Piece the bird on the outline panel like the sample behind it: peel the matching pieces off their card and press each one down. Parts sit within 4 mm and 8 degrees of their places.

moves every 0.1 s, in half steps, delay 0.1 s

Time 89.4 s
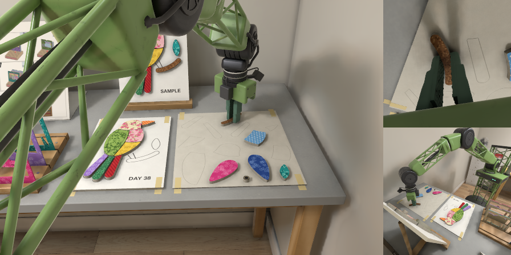C534 R523630443500600500568500427013e482515348

R478478488500504500500
R461474475500508500500
R446472465500510500500
R433478457500510500500
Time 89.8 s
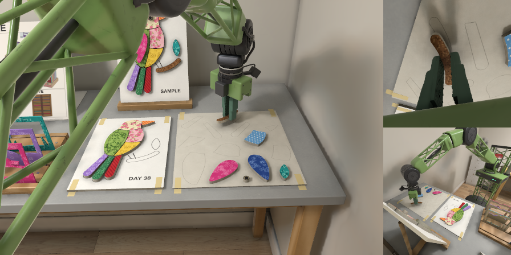C534 R518626440500600500566500425013e480507346

R425484450500512500500
R421490448500512500500
R418496447498510501500
R420500446498512501500
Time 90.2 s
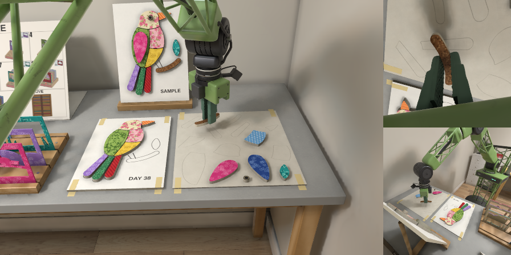C534 R502622430500600501559501419013e470491341

R421498448498512501500
R421498448498510501500
R419502449498510501500
R418504447500512500500
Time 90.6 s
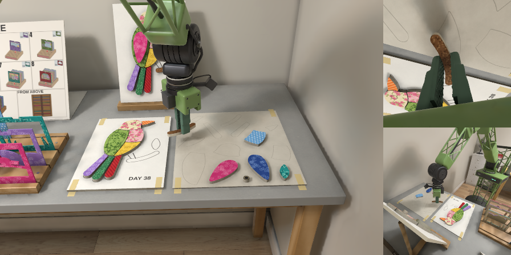C534 R485622418500600500552500415013e460480337

R421506448500512500500
R432512455498512501500
R445516464498510501500
R460516473498508501500
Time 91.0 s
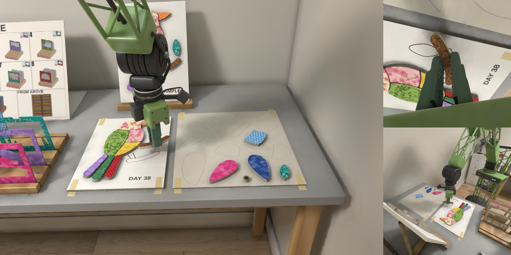C534 R468624407500600500544500410013e451472334

R475512483500508500500
R489506493
hold
hold
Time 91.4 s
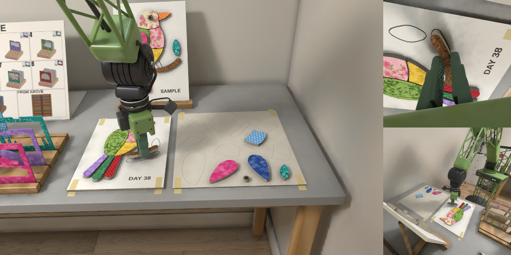C534 R462627403500600500540500408013e447471334

hold
R500504500
R500508500500498500500
R499514503
R499514503
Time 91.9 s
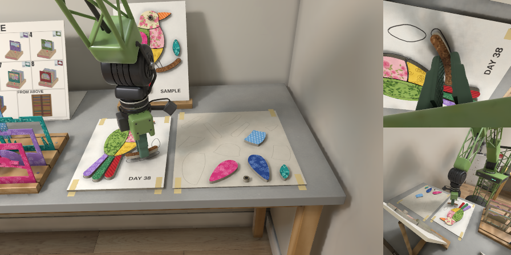C534 R462627403500600500540500408013e447472334

R500512500
R501508497
R500504500
R500502500500500500510
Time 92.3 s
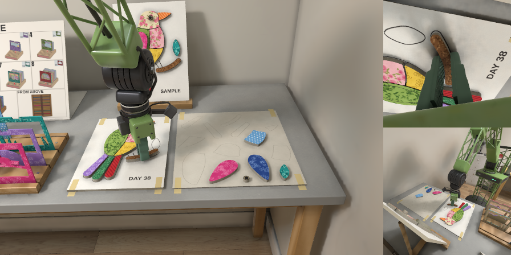C534 R462630403500600500540500409013e447473336

R500502500500500500505
hold
hold
hold
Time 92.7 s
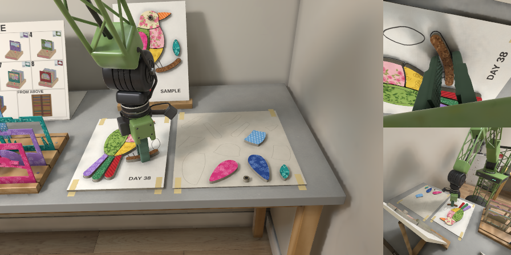C534 R462630403500600500540500409018e448474336

hold
R500490500
R500482500
R496486500
R494496501
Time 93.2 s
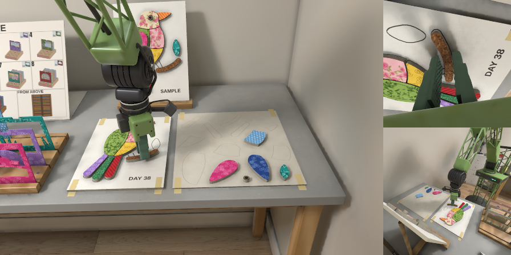C534 R462628403500600500540500409018e447472335

hold
hold
R500500500500500500482
hold
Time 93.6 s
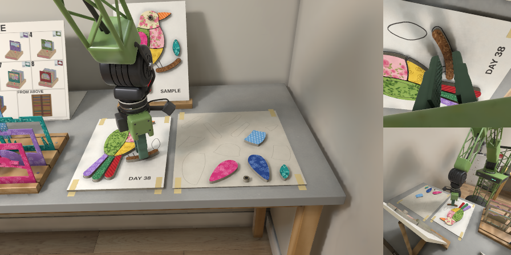C534 R461627403500600500540500409018e447472335

hold
hold
R500502500
R500506500
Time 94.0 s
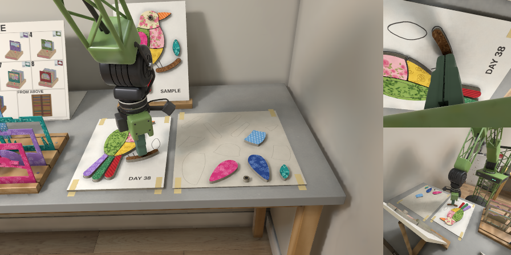C534 R461627403500600500540500409000e447472335

R500512500
R500514500
R500512500
R500510500
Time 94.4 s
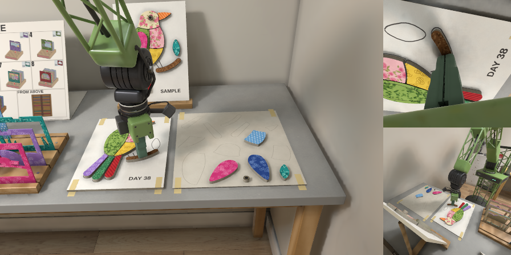C534 R461629403500600500540500409000e447473336

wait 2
R500502500
R502494499
R512486497500494500500
R525478494500488500500
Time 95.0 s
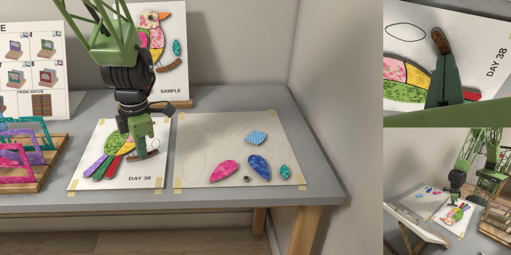C534 R461628403500600500541500409000e447473335

R546472490500480500500
R564468486500474500522
R583476482500472500500
R591488479500470500528
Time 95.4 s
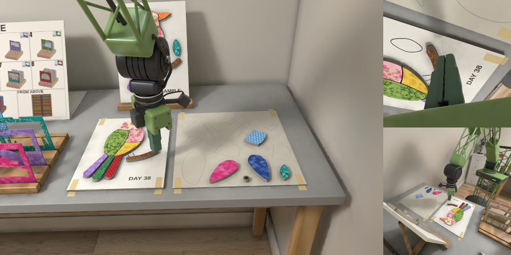C534 R475622400500600500558500418008e456469330

R597496478500470500500
R597498478500470500500
R597500478500470500500
R598502479499470498500
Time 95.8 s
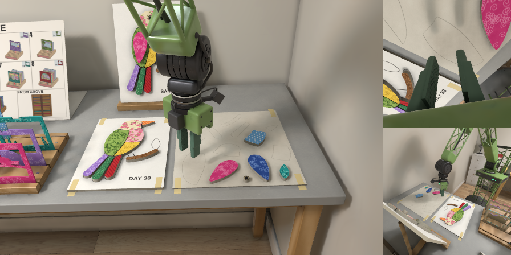C534 R494621396500600500573501432028e466469327

R597500478499470498500
R595500479500470500500
R597500478500470500500
R597500478500470500500
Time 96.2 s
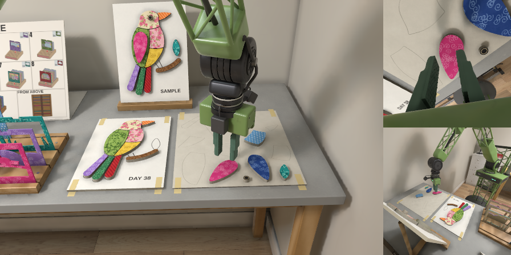C534 R515621391500600500587500450028e479471323

R598500479500472500500
R595502479500472500500
R583508482501470497500
R568512484501470497500
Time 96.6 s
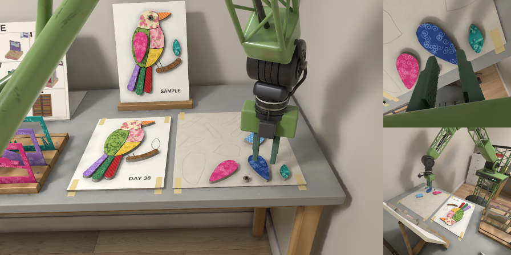C534 R536622386499600500596501471028e492475319

R548512489500476500500
R531514493500482500500
R512508497500490500500
hold
